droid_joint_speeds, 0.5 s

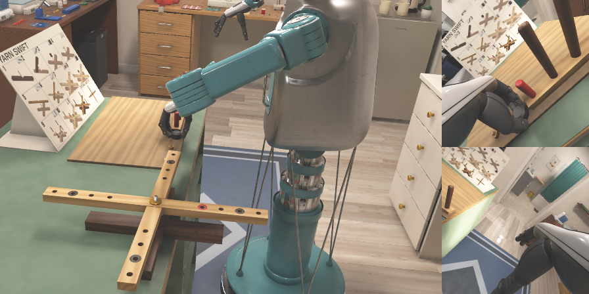R joints 46 124 -49 138 81 -34 37, 349 -419 1016, 0 0 -100, 100 0 0, 96, tips 15 -12 123, 21 106 124, 4 106 125. L joints 73 36 -101 127 22 -92 104, 410 120 825, 0 0 -100, -99 -14 0, 26, tips 15 -25 126, 24 -66 126, 7 -66 126. Torso joints 287. Base. Camera 75 1348 1436, 14 -88 -46, -98 -19 8

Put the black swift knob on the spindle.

[0.00, 0.00, 0.00, 0.00, 0.00, 0.00, 0.00, 0.00, 0.000, 0.000, 0.000, 0.000, 0.000, 0.000, 0.000, 0.000, 0.000, 0.04, 0.02, 0.05, 0.07, 0.07, -0.05, -0.02, 0.91, 0.004, -0.029, -0.008, -0.002, 0.016, -0.005, -0.002, 0.015, -0.005, 0.000, 0.000, 0.000, 0.000]
